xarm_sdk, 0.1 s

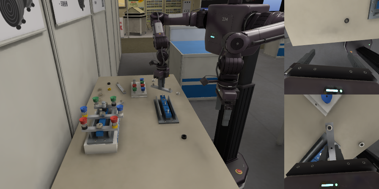R 418 -144 101, -1 0 -100, -90 -44 1, 22. L 436 382 191, 0 0 -100, -52 -86 0, 110. Base. Camera 991 869 609, -36 -83 -44, -91 40 -2
right.set_servo_cartesian([417.9, -144.5, 101.4, 179.7, 0.1, -63.7])
right.set_gripper_position(167)
left.set_servo_cartesian([435.8, 382.5, 190.5, -180.0, 0.0, -31.2])
left.set_gripper_position(850)
base.move(0.0, 0.0, 0.0)

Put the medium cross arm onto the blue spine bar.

right.set_servo_cartesian([438.9, -85.6, 110.6, 180.2, 0.2, -50.2])
right.set_gripper_position(4)
left.set_servo_cartesian([435.9, 382.9, 190.2, -180.0, 0.0, -31.2])
base.move(-0.2, -0.1, 0.0)
